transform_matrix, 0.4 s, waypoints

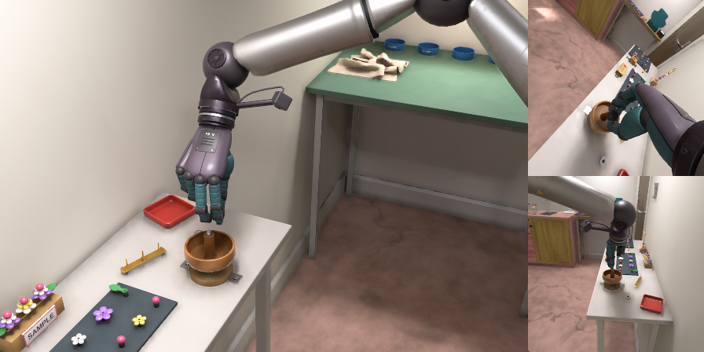R 648 -47 114, 0 1 -100, 20 98 1, 15, tips 15 30 124, 25 60 126, 7 60 125, -10 43 56, -22 42 51. Camera 507 717 640, 7 -86 -51, -100 -8 0
matrix: -0.979 0.202 -0.004 0.648 0.202 0.979 0.006 -0.047 0.005 0.005 -1.000 0.114; gripper: 0.015; thumb: 0.015 0.030 0.124; index: 0.025 0.060 0.126; middle: 0.007 0.060 0.125; ring: -0.010 0.043 0.056; little: -0.022 0.042 0.051

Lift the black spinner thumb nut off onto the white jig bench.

matrix: -0.863 0.505 -0.001 0.641 0.505 0.863 0.004 -0.057 0.003 0.003 -1.000 0.114; gripper: 0.000; thumb: 0.017 0.049 0.118; index: 0.022 0.048 0.121; middle: 0.006 0.051 0.121; ring: -0.010 0.044 0.056; little: -0.021 0.042 0.051
